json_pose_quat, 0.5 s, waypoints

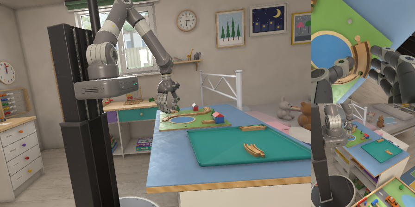R 280 285 893, 0 0 -100, -62 -78 0, 35, tips 0 -31 175, 30 24 178, 0 27 178, -30 25 177. Base. Camera 591 -783 1121, -34 92 -17, 94 33 -10
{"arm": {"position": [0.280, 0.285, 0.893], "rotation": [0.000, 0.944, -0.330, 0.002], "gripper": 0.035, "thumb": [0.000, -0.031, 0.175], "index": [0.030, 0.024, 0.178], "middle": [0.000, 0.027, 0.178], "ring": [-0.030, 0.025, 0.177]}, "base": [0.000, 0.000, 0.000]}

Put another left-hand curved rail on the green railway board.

{"arm": {"position": [0.240, 0.325, 0.836], "rotation": [0.001, 0.906, -0.422, -0.001], "gripper": 0.020, "thumb": [0.000, -0.022, 0.173], "index": [0.030, 0.018, 0.176], "middle": [0.000, 0.023, 0.177], "ring": [-0.030, 0.021, 0.177]}}
